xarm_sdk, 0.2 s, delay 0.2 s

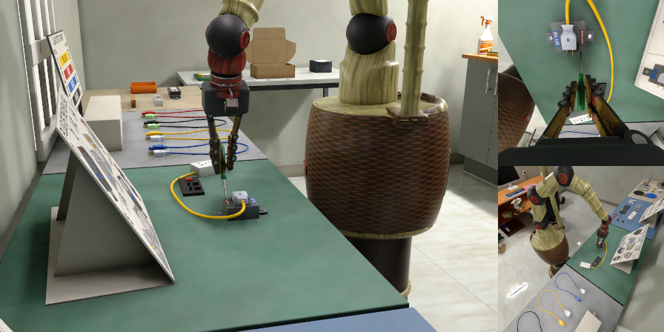R 422 345 96, 6 -23 -97, 98 21 1, 17. Base. Camera 377 1470 419, -1 -96 -29, -100 1 -1
arm.set_servo_cartesian([421.6, 344.9, 96.2, 179.6, 13.8, 102.3])
arm.set_gripper_position(109)
base.move(0.0, 0.0, 0.0)

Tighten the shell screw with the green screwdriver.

arm.set_servo_cartesian([412.1, 388.0, 109.9, 179.8, 2.0, 102.1])
arm.set_gripper_position(68)
